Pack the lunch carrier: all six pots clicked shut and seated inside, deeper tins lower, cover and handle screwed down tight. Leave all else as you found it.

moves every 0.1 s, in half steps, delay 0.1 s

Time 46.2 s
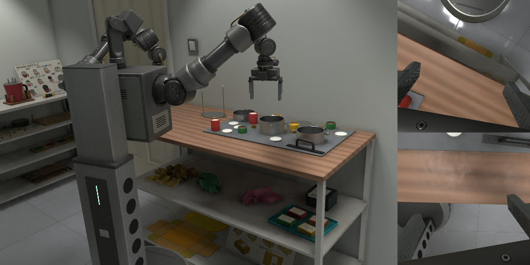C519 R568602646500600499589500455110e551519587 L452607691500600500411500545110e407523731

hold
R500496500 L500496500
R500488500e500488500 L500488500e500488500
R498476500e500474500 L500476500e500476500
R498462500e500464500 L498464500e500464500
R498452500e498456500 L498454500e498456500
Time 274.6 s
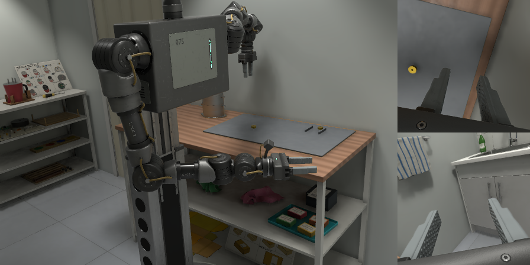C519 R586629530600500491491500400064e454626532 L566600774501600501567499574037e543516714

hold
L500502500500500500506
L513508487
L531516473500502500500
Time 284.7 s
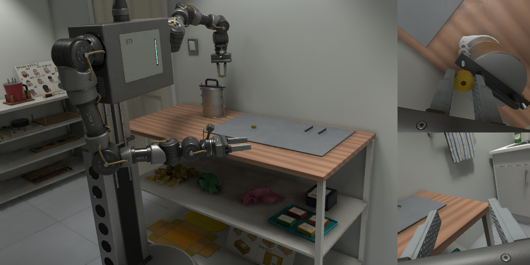C519 R542629589600500507507500400064e411627570 L531603795500600500402500522024e483513762

L500542498
L500536500
L500528498
L500518498
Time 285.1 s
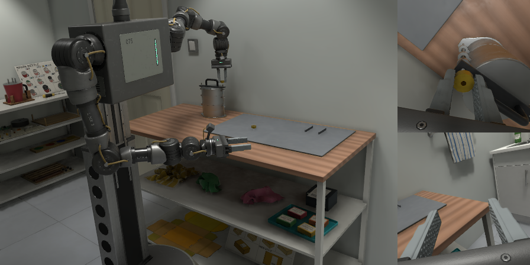C519 R542629589600500507507500400064e411627570 L531611795500600500402500522024e483518763

L498512500
L498510500
L500512500
L500512500
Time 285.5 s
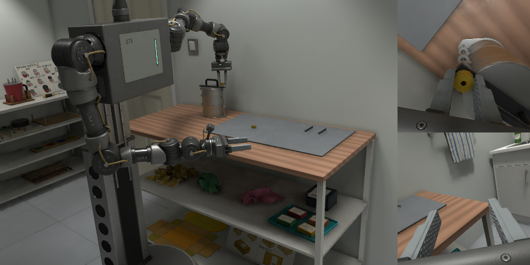C519 R542629589600500507507500400064e411627570 L531614795500600500402500522024e484519763

hold
L498502500
hold
hold
L500500500
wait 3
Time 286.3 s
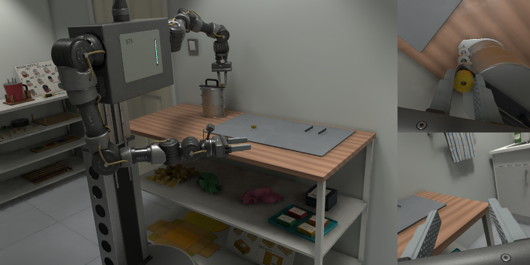C519 R542629589600500507507500400064e411627570 L531614795500600500402500522024e484520763

L498502500500544500500
L498502500500588500500
L498502500500610502500
L498502500500612502500
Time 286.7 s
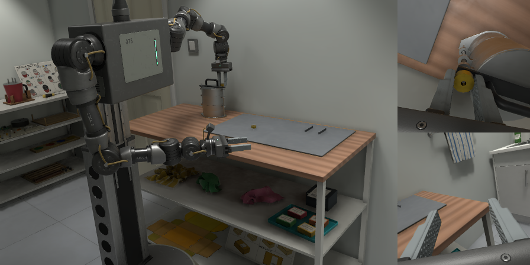C519 R542629589600500507507500400064e411627570 L531614795500600500424500565024e486516762

L498502500500614500500
L500502500500612500500
L500502498500612502500
L500502498500612500500
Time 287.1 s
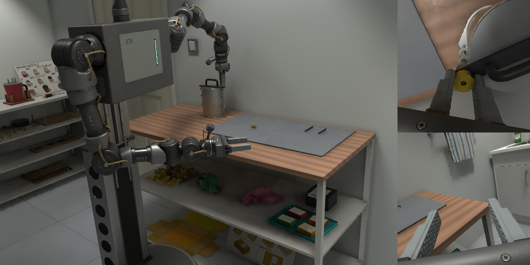C519 R542629589600500507507500400064e411627570 L531614796500600500495500600024e490510760

L500502498500610500500
L498502498500610500500
L498502498500612500500
L498502498502614500500
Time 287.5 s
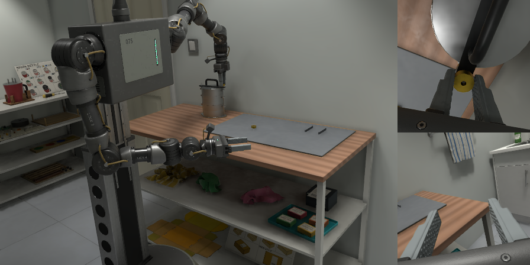C519 R542629589600500507507500400064e411627570 L531614796500600500568500574024e494505758

L498502496500612500500
L498502496500614500500
L498502498500612500500
L498502498500610500500
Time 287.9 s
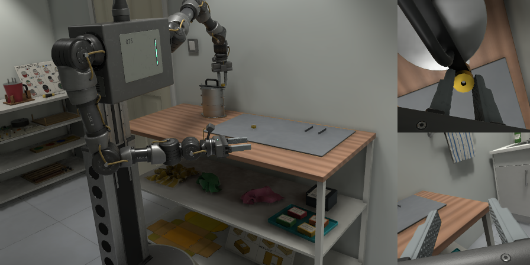C519 R542629589600500507507500400064e411627570 L531614796500600500600500503024e500502755

L498502496500612500500
L498502498500612500500
L498502498500612500500
L496502498500612500500
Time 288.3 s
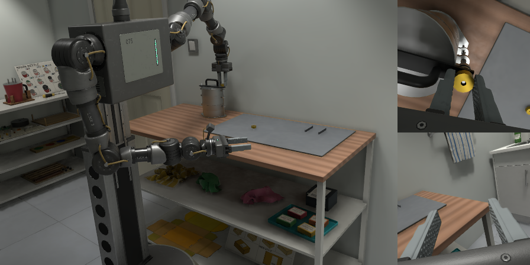C519 R542629589600500507507500400064e411627570 L531614796500600500571500430024e506500752

L496502498500610500500
L496502498500612500500
L496502498500610500500
L496502500500612500500
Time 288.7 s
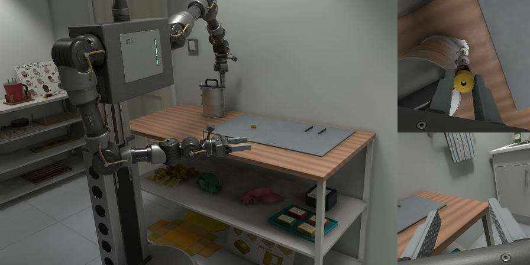C519 R542629589600500507507500400064e411627570 L531615795500600500500500400024e512500749

L496502500500612500500
L496502500500610500500
L496502500500612500500
L496502500500604500500
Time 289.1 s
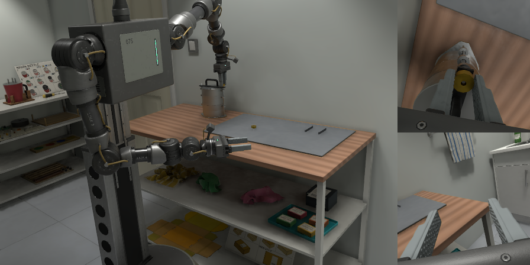C519 R542629589600500507507500400064e411627570 L531615795500600500428500430024e518501746

L496502500500568500500
hold
L498502502500504500500
hold
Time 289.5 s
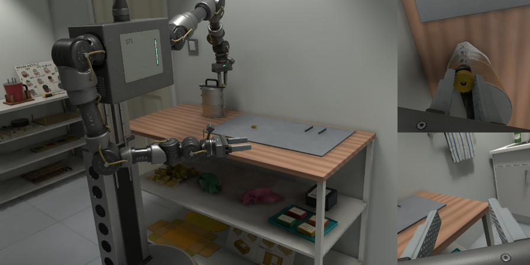C519 R542629589600500507507500400064e411627570 L531615795500600499411500455024e520503745

hold
L498500500500500500500
hold
hold
hold
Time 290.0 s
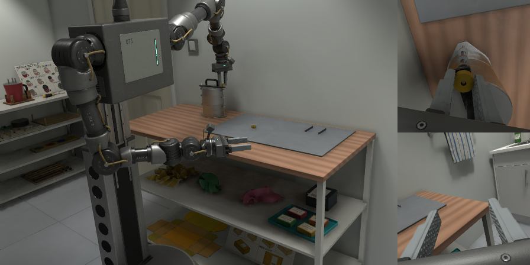C519 R542629589600500507507500400064e411627570 L531615795500600499410500456024e520503745

L498498500500500500500
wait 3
L498498500500498500510
L498498500500498500509
hold
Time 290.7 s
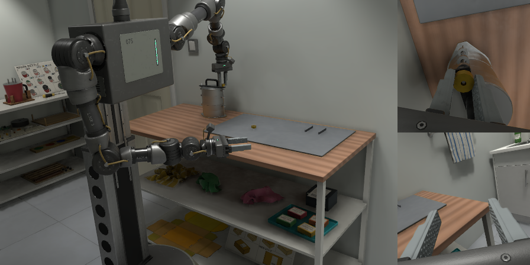C519 R542629589600500507507500400064e411627570 L531615795500600499410499456027e520503745

hold
L502500500502488500500
L502502500502450500500
L500504500500412500500
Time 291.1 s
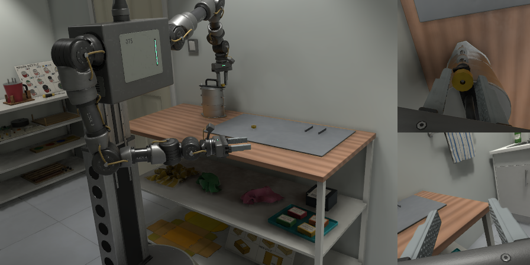C519 R542629589600500507507500400064e411627570 L531614795499600500414499450033e520502746

L498502500500394500500
L498500502500392500500
L498498500502392500500
L500498500502390500500
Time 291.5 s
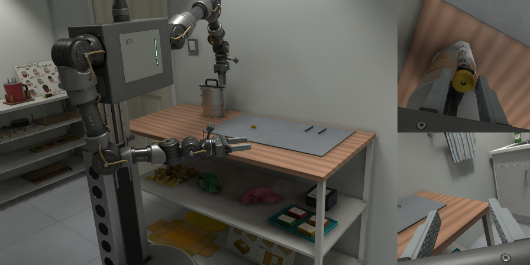C519 R542629589600500507507500400064e411627570 L531615795500600499470499404033e514501748

L502498500500390500500
L500500500500390500500
L498498500500392500500
L500498500500390500500
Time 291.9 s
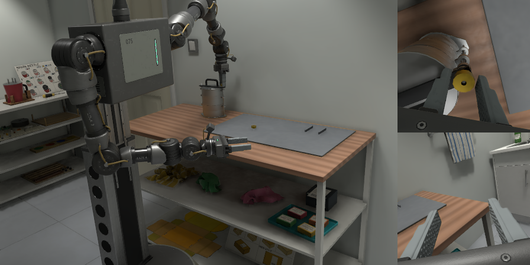C519 R542629589600500507507500400064e411627570 L531615795500600500546500411033e508500751

L500498500500390500500
L500500500500390500500
L500500500500390500500
L500498500500390502500
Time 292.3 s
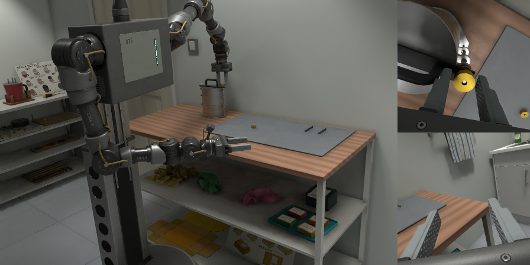C519 R542629589600500507507500400064e411627570 L531615795501600500596499470033e502501754

L500498500500392502500
L500498500500392500500
L500498500500390500500
L500498500500390500500
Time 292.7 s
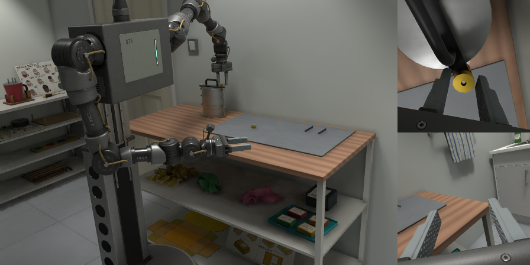C519 R542629589600500507507500400064e411627570 L531615796500600500593500538033e498503756

L500500500500390502500
L500500500500392502500
L500500498500390500500
L500498500500392500500
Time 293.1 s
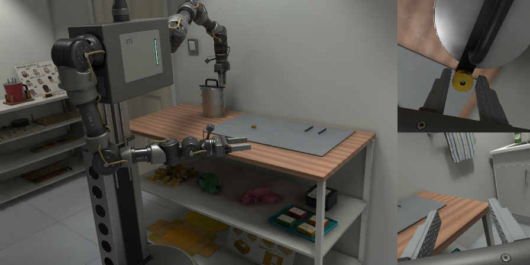C519 R542629589600500507507500400064e411627570 L531614796500600500529500596033e492508759

L498498500500390500500
L498498500500402500500
L500500498500440500500
L500500500500478500500
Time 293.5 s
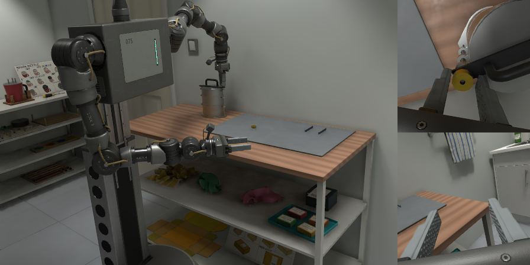C519 R542629589600500507507500400064e411627570 L531614796500600500459500591033e488512761

hold
L500500500500500500485
hold
hold
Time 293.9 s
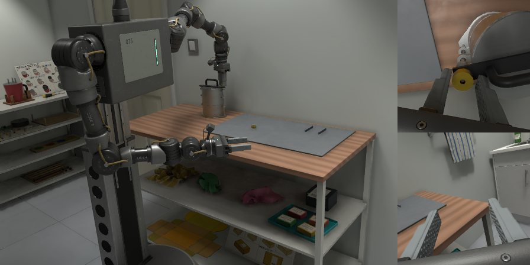C519 R542629589600500507507500400064e411627570 L531614796500600500455500589032e488512761

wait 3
L498500500500500500492
hold
hold
L498500502500546502500
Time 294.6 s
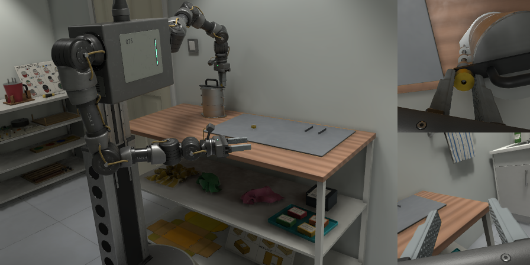C519 R542629589600500507507500400064e411627570 L531614795500600500455500589024e488512761

L498500502500590500500
L498500502502610500500
L498500502502612500500
L498500502502614500500
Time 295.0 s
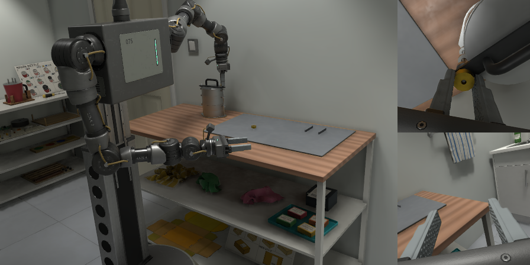C519 R542629589600500507507500400064e411627570 L531614795500600500512500599024e492508759

L498500502502614500500
L498500502502612500500
L498500502502612500500
L498500502502612500500
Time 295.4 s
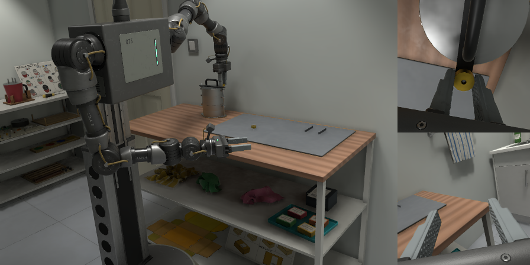C519 R542629589600500507507500400064e411627570 L531614795500600500580500560024e497504757

L498500502500614500500
L498500502500612498500
L498500502500614498500
L500500502500612498500
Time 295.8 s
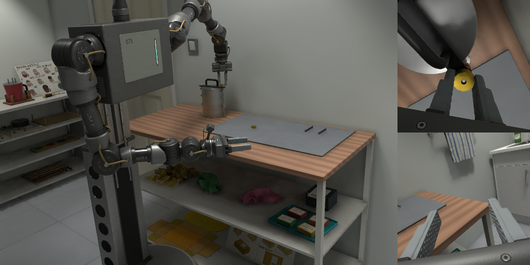C519 R542629589600500507507500400064e411627570 L531614795500600500599500485024e503501754

L500500502500612498500
L500500502500614498500
L500500502500614498500
L500500502500614500500
